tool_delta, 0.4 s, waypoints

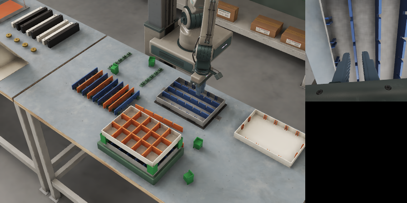R 214 1285 1389, 0 100 0, -63 0 -78, 20. Base. Camera 1345, 0 70 72, 100 0 0

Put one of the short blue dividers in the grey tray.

R465535478500500526500 B499500500
